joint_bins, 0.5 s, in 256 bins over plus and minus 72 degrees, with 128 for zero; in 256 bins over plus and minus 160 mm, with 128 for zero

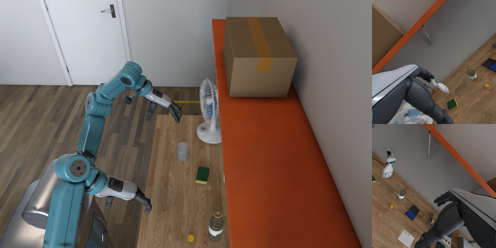R joints 155 14 -76 71 -74 115 -117, 344 -64 578, 0 0 -100, 100 0 0, 96, tips 15 -12 123, 21 106 124, 4 106 125. L joints -9 141 62 66 117 -99 22, 413 319 577, 0 0 -100, -100 0 0, 96, tips 15 12 123, 23 -106 124, 6 -106 125. Torso joints 341. Camera 532 -504 1324, -3 73 -68, 100 3 -1

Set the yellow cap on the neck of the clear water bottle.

134 129 127 131 132 128 131 255 128 128 128 128 128 128 128 128 128 136 127 125 131 131 127 129 255 128 128 128 128 128 128 128 128 128 94
